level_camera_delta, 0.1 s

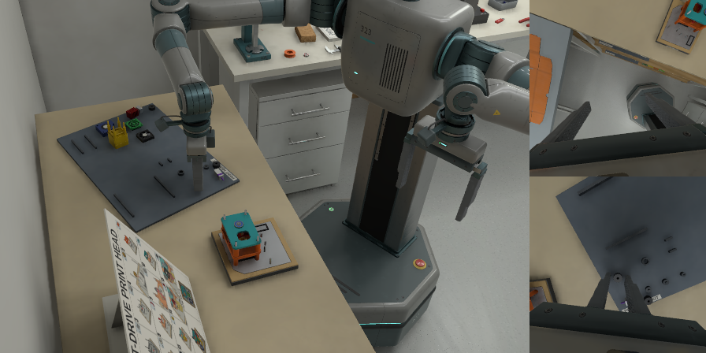R -134 1010 1131, -1 100 0, -8 0 100, 32. L 374 792 859, 0 100 0, -74 0 67, 128. Base. Camera 1043, 3 66 75, 100 -4 0

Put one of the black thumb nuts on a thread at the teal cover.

R500508500500500500500 L500500500500500500500 B500500500
